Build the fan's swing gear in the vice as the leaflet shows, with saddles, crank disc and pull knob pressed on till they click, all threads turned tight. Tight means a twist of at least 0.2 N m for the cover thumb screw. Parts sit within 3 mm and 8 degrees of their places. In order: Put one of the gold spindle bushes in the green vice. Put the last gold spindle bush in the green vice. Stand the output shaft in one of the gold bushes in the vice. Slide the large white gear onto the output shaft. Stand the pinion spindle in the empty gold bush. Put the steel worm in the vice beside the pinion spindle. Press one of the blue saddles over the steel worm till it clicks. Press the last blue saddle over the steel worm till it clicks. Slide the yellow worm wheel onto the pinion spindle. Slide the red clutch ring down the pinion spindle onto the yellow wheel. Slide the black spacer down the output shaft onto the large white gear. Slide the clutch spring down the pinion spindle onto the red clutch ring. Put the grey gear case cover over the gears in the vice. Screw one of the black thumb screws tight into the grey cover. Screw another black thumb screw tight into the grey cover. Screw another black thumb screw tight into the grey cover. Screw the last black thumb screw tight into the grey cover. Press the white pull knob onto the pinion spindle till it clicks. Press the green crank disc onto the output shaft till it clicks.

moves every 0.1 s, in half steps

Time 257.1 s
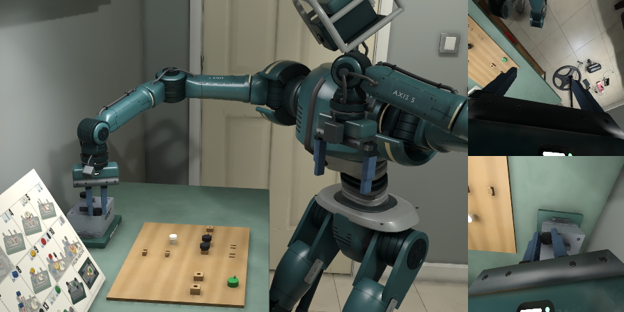C517 R415644586501600500401501483022e457570646 L554590508500600499559499419110e617559475

R494500499500616503500e502494499
R496500501500574503500
R498500501498530501500
R500498500
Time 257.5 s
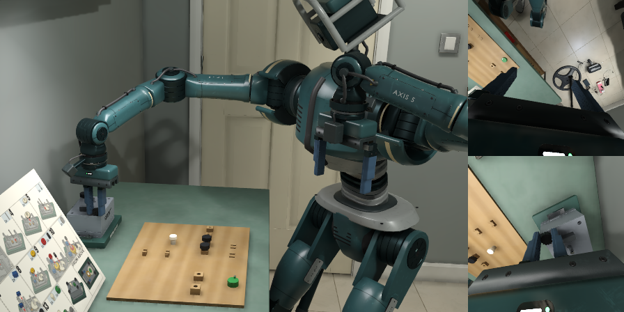C517 R415644586500600500404500527022e457570645 L554590508500600499559499419110e617558475

hold
R502500499501490502510
R503500500500450500505
R504500499500406500500
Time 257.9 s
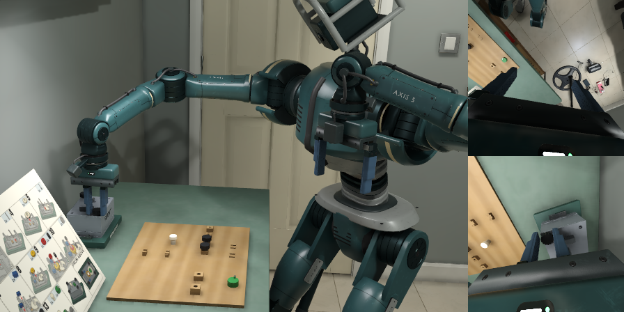C517 R415644586500600500400500504027e457570645 L554590508500600499559499419110e617558475

R504500502502382499500e501502504
R507500502502376499500
R507500502502376499500e502500509
R505500506502376499500
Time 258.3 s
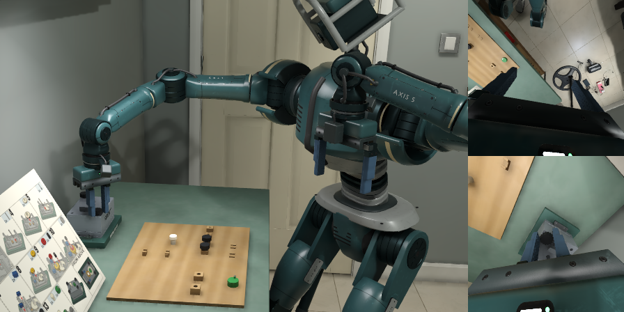C517 R416644587500600500426500433027e457571647 L554590508500600499559499419110e617558475

R502500506502376499500
R502502506500376497500e500502510
R501500504500376497500
R499498506500384500500
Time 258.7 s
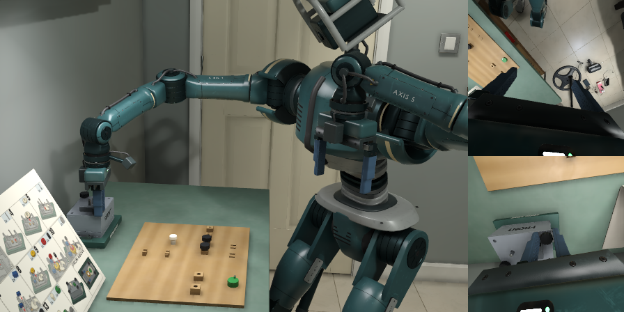C517 R417644588500600500516500401027e457571648 L554590508500600499559499419110e617558475

R499500506500426500500
R500500503500472500500
hold
R500500500500500500500
hold
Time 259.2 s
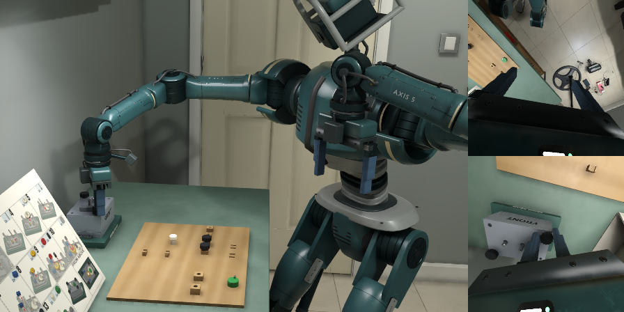C517 R416644588500600500538500407027e457572649 L554590508500600499559499419110e617558475

R500500500500508500491e499492496 Le498500501
R500500497500550500500e498492491
R499500493500594500500
R499500493498618501500
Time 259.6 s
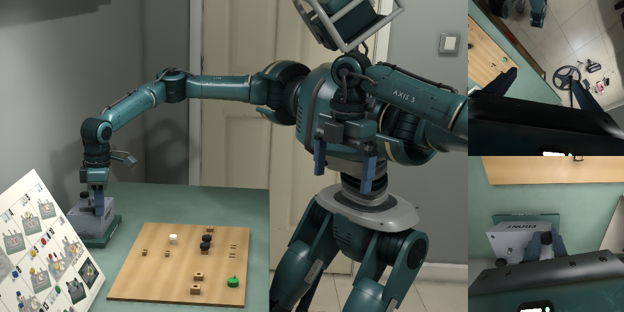C517 R417644588500600500505500400022e457571648 L554590508500600499559499419110e617558475

R498500494500624503500e501496494
R495498494498624501494
R495498494498624501500e500492490
R495498497498624501500e498494491
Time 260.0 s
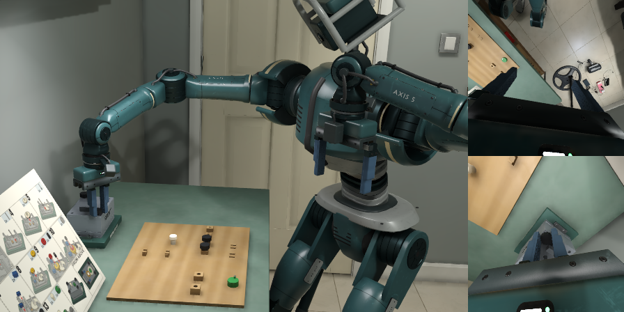C517 R416644586500600500426500433022e457570647 L554590508500600499559499419110e617558475

R493498498500624503500
R494498499500624503500
R493498501500616503500e499494496 Le500502500
R496498501498576501500
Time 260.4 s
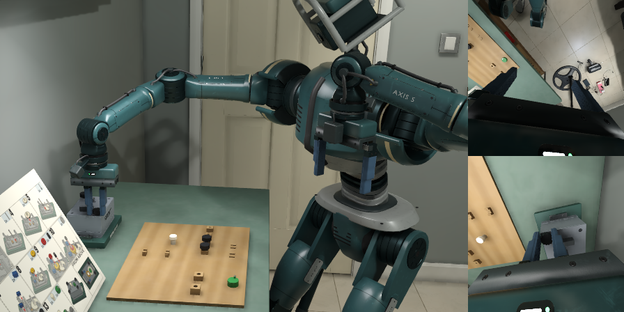C517 R415644586500600500401500514022e457570645 L554590508500600499559499419110e617558475

hold
R500498500500506500500
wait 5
R500496500
hold
hold
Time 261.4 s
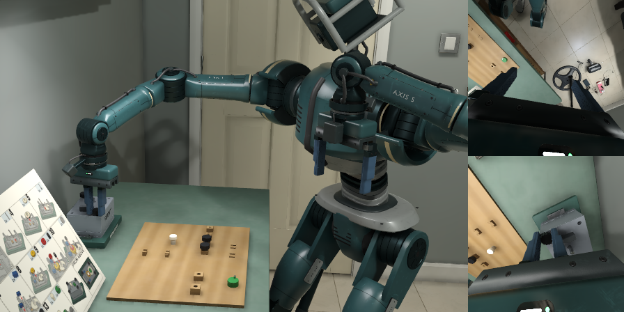C517 R415644586500600500404500527022e457570645 L554590508500600499559499419110e617558475

R503496500500450500510
R506496501500402500505
R508500501502378499500e501500504
R507502502502376499500
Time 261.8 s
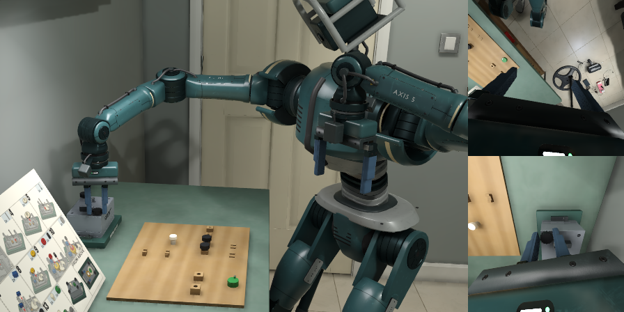C517 R415643586500600499401500483027e457570646 L554590508500600499559499419110e617558475

R507500502502376499500
R505502506502376499500e502502509
R504500505502376499500e501502507
R502500506502376499500
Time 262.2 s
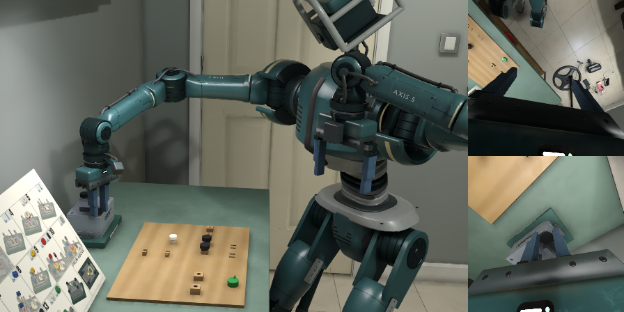C517 R416643587500600500462500408027e457570648 L554590508500600499559499419110e617558475

R502500506502376499500e502504506
R499502506500384497500
R498500504499426498500
R500500503500472500500
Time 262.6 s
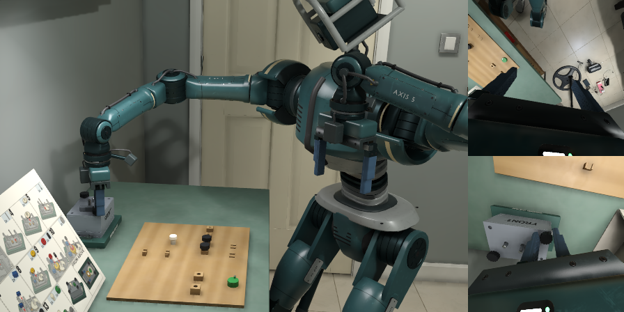C517 R417644588500600500533500406027e457572649 L554590508500600499559499419110e617558475

hold
hold
R500500497500542500473e499494496
R501500494500586500500 Le499506498
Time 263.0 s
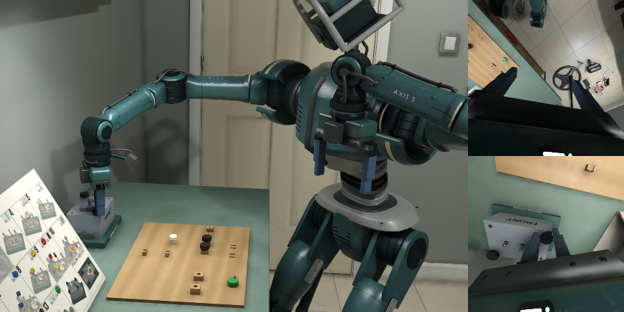C517 R417643588500600500535500407027e457571649 L554590508500600499559499419110e617558475

R499500493498606501500e499496493
R499500493498608501500
R498500494498608501500
R498500494500608500500e500494490 Le500500500
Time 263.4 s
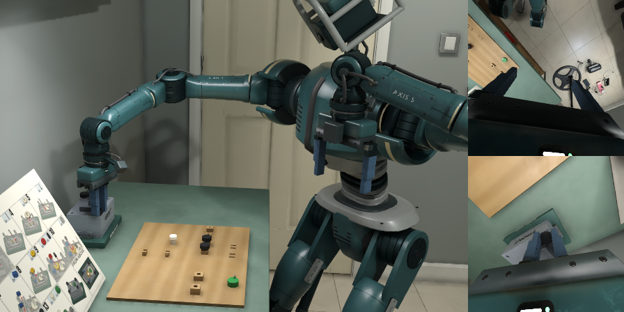C517 R416643587500600500454500411022e457571648 L554590508500600499559499419110e617559475

R496500495500608500500
R495500497498602501500
R496500498500566503500
R497500500500528500500
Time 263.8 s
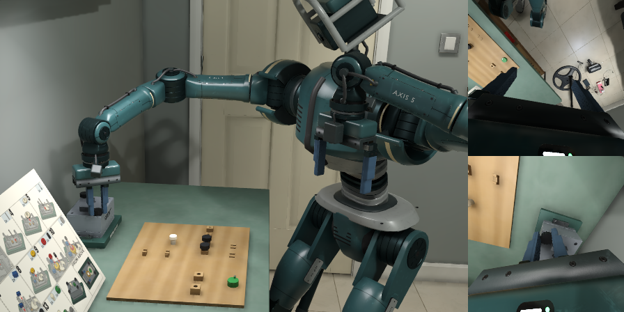C517 R416643586500600500411500454022e457570647 L554590508500600499559499419110e617559475

hold
R500500500500502500500
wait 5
R500502500
hold
hold
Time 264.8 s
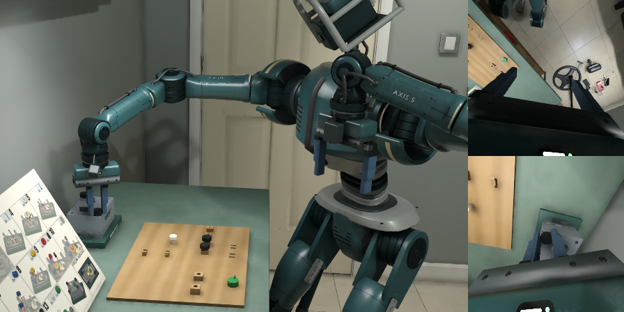C517 R416643586500600500409500459022e457570646 L554590508500600499559499419110e617559475

R497502500500538500500
R496502498498578501500e499494493
R494502499498596501500
R496502501498592501500
